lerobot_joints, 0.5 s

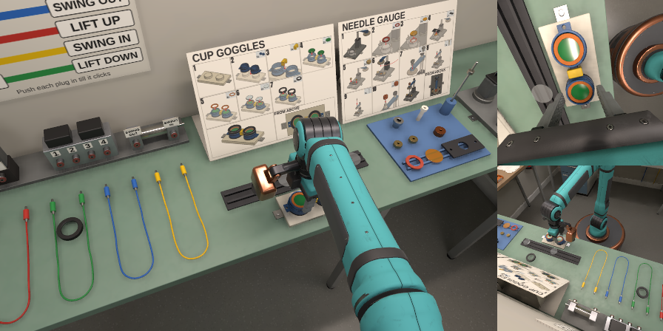R joints 12 -8 112 0 76 -105, 557 -106 56, 0 0 -100, -100 -6 0, 60. Camera 152 186 821, 56 -21 -80, -30 -95 3
{"j1.pos": 12.1, "j2.pos": -7.8, "j3.pos": 112.3, "j4.pos": 0.0, "j5.pos": 75.5, "j6.pos": -105.4, "grip.pos": 55}

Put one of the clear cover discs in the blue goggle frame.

{"j1.pos": 10.8, "j2.pos": -2.7, "j3.pos": 106.3, "j4.pos": 0.0, "j5.pos": 76.5, "j6.pos": -104.1, "grip.pos": 55}
